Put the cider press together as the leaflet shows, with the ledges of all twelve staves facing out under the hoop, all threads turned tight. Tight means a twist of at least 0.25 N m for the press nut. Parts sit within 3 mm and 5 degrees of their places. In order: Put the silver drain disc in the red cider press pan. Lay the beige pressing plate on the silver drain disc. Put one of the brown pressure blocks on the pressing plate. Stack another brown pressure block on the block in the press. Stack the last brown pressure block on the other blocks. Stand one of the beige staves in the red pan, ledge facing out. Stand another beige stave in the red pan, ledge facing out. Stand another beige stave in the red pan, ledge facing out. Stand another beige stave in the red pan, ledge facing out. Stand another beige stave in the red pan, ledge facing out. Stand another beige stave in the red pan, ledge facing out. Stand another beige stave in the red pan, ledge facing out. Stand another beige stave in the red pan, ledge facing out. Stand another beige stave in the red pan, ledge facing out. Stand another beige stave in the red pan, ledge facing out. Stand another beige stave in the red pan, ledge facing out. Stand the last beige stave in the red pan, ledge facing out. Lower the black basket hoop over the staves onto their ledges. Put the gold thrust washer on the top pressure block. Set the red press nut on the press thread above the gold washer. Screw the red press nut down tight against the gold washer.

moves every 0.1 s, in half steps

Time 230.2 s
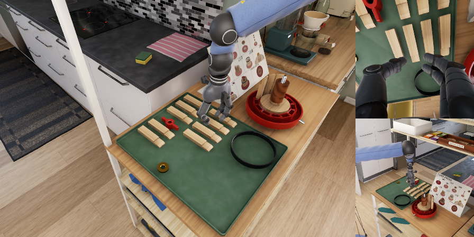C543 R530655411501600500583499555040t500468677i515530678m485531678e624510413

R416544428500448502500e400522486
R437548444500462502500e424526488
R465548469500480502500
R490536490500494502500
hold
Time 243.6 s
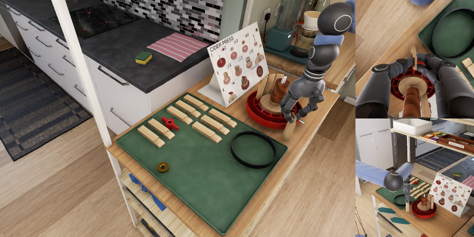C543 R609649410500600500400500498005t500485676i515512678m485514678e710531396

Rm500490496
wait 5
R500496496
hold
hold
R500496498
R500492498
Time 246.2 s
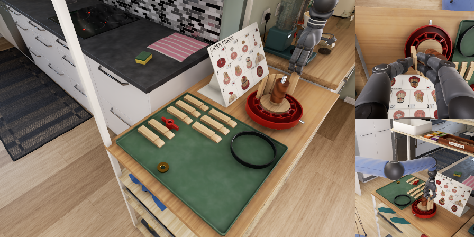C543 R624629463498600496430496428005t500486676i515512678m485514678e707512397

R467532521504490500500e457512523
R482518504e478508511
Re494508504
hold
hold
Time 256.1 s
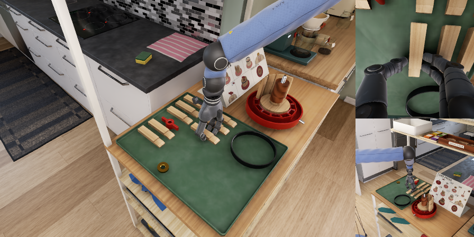C543 R528676412500600500569500573033t500472677i515527678m485527678e616524412

Rt500505500i500494500m500495500
Rt500505500i500494500m500495500
Rt500501500i500499500m500495500
Rt500504498i500497498m500498499
Rt500511496i500492497m500493497
Rt500517494i500487496m500489496
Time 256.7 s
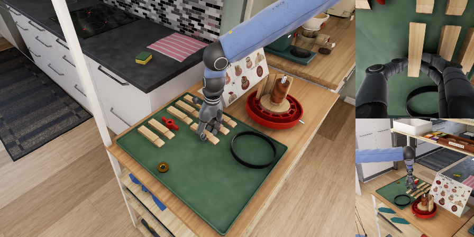C543 R528676412500600500569500573028t500474676i515525678m485524678e616524412

Rt500518494i500486496m500488496
Rm500488496
hold
Rm500487496
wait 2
R504476496500502500500
R510456494498508504500e526476503
R526450493496522514500e576468510
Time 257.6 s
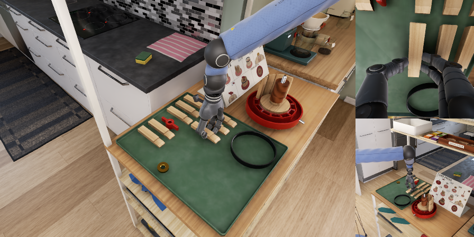C543 R529672412498600500570501571026t500475676i515524678m485524678e619521413

R548458487491534522500e626488511
R558462487489542528500e658506510
R562474486489544530500
R556468487487546532500
R558480481485546530500
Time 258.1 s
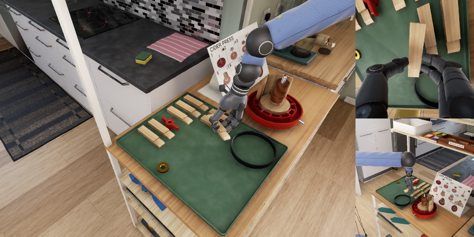C543 R542663409475597496588525541026t500475676i515524678m485524678e657522414

R558476483483546532500
R562478484481544532500
R566480484477544531500
R568482484473544533500
R568482484471544535500
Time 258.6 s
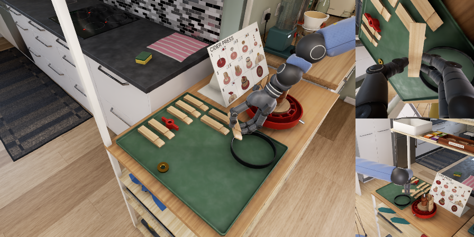C543 R558657406448585495585552498026t500475676i515524678m485524678e698531402

R574484482465544535500
R578484482459544537500
R584486482453544541500
R588484482449544543500
R590488486445540543500
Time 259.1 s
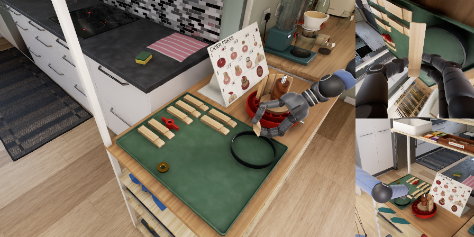C543 R578653402421561494554564446026t500475676i515524678m485524678e733538379

R590490490443536543500
R588496500439532545500
R586502510437528544500
R580510520439520541500
R571512526445514537500e484540512
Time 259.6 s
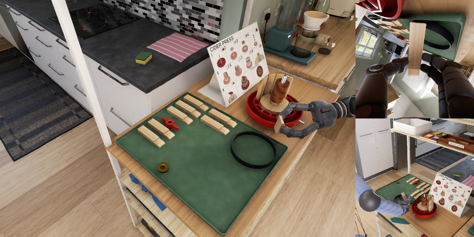C543 R598651403404529495517539410026t500475676i515524678m485524678e745542367

R561516528449510533500e469552523
R553526523455508531500e463568525
R544534517463508525500e457576525
R526538507478504515500e464566519
R506530500
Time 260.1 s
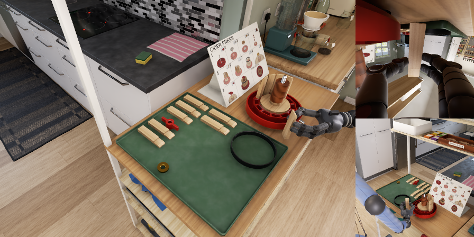C543 R613657410400502496504503400026t500475676i515524678m485524678e738554371

R498518494
hold
R498498496
hold
hold
Rt500515495m500488496
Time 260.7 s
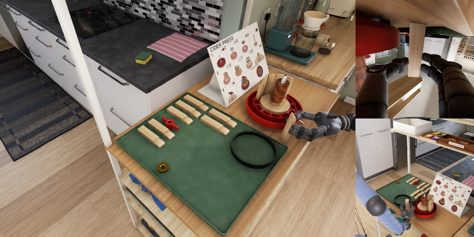C543 R613660410400501496504502400026t500475676i515524678m485524678e736557372

Rt500507498i500494498m500494498
Rt500499500i500501500m500501500
Rt500499500i500502500m500502500
Rt500498500i500503500m500503500
Rt500497500i500503500m500503500
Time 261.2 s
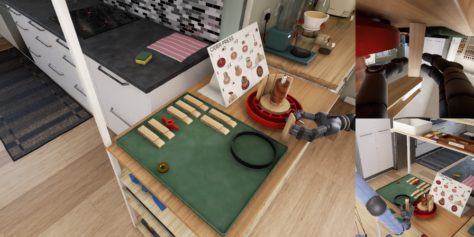C543 R613660410400501496504502400032t500472676i515527678m485527678e736557372

Rt500494500i500505500m500505500
hold
Rt500497500
hold
hold
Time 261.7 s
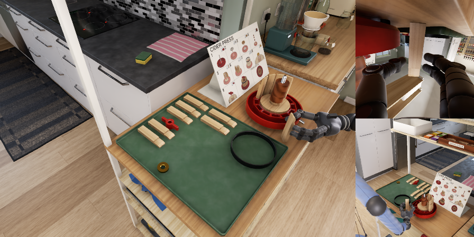C543 R613660410400501496504502400042t500467676i515531678m485531678e736557372

R512494498
R532490499
R546474499494508494500
R548454497486516484500
R538436495479524475500
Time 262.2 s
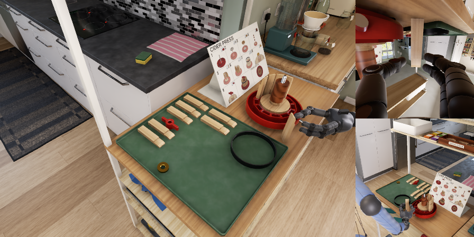C543 R622654410400508504496495400042t500467676i515532678m485531678e744549366

R518430492473528471500
R504426492469532467500
R498422494465534463500
R498422496463536461500t500506500i500494500m500494500
R494434496463536461500t500509500i500492500m500492500
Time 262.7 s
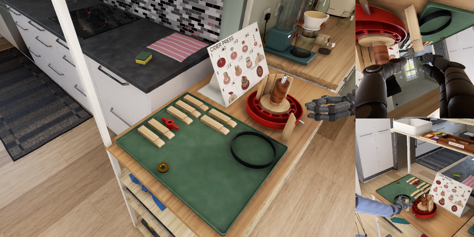C543 R623636410413541526461472412036t500470677i515529678m485528678e763526343

R486450496465536459500t500505499i500495499m500496499
R476472495463536459500t500503500i500496500m500497500
R470488495463536461500t500504500i500495500m500496500
R468496499465536461500
R466498499467534461500t500504500i500496500m500496500
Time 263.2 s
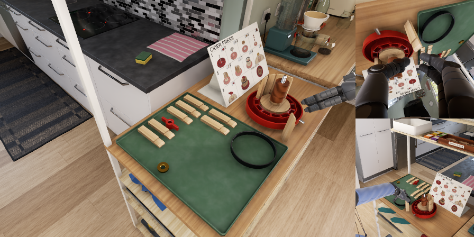C543 R618632409443576531426468441021t500478676i515521678m485522678e763524343

R466498499467534463500t500505499i500495499m500496499
R466500499467534465500t500501500i500499500m500498500
R470504499467532465500
R472508499467532463500
R474514499467532463500e375526623
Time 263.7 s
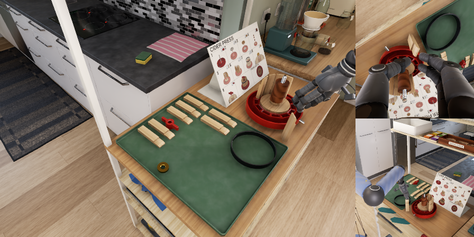C543 R613634410472594520407479470018t500479676i515519678m485520678e741534372

R472522499467534463500e367512617
R476522499469532465500e371496601
R480518498475524473500e398484574
R488510496484516482500e431482546
R496504494492508490500
